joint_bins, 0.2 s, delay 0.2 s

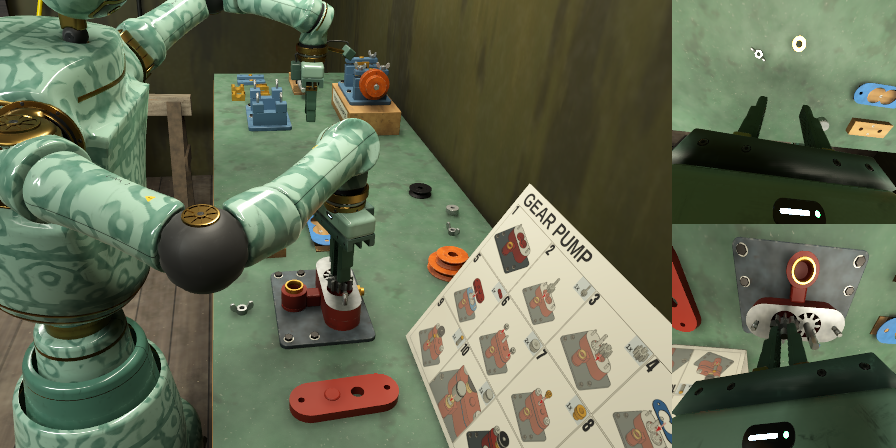R joints 96 40 -84 101 -131 115 -3, 508 -186 83, 0 0 -100, -42 91 0, 11. L joints 139 60 -124 107 140 -103 75, 466 332 162, -1 0 -100, 4 -100 0, 46. Torso joints 271. Base. Camera 438 -941 607, 7 86 -50, 100 -5 4

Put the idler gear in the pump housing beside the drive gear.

125 128 127 127 127 125 129 1 128 128 128 128 128 128 128 107 128 128 128 128
